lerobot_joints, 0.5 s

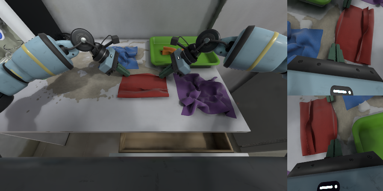R joints 125 40 -95 92 -62 54 -50, 578 -89 139, 0 65 -76, 100 0 -1, 2. L joints 110 37 -73 89 -77 66 -44, 588 80 138, 1 -64 -77, -100 -1 0, 2. Torso joints 238. Base. Head 0 57. Camera 233 0 496, 54 0 -84, 0 -100 0
{"right_j1.pos": 124.6, "right_j2.pos": 40.2, "right_j3.pos": -94.8, "right_j4.pos": 91.6, "right_j5.pos": -62.2, "right_j6.pos": 54.2, "right_j7.pos": -49.6, "right_grip.pos": 2, "left_j1.pos": 110.3, "left_j2.pos": 36.7, "left_j3.pos": -73.4, "left_j4.pos": 89.0, "left_j5.pos": -76.8, "left_j6.pos": 65.8, "left_j7.pos": -44.1, "left_grip.pos": 2, "t1.pos": 238.3, "forward.pos": 0.0, "left.pos": 0.0, "turn_left.pos": 0.0, "pan.pos": -0.1, "tilt.pos": 57.4}

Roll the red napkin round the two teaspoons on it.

{"right_j1.pos": 125.8, "right_j2.pos": 40.9, "right_j3.pos": -95.0, "right_j4.pos": 93.7, "right_j5.pos": -63.7, "right_j6.pos": 53.8, "right_j7.pos": -47.9, "right_grip.pos": 4, "left_j1.pos": 110.9, "left_j2.pos": 37.7, "left_j3.pos": -73.3, "left_j4.pos": 91.6, "left_j5.pos": -78.1, "left_j6.pos": 65.2, "left_j7.pos": -42.8, "left_grip.pos": 3, "t1.pos": 238.2, "forward.pos": 0.0, "left.pos": 0.0, "turn_left.pos": 0.0, "pan.pos": -0.2, "tilt.pos": 57.2}
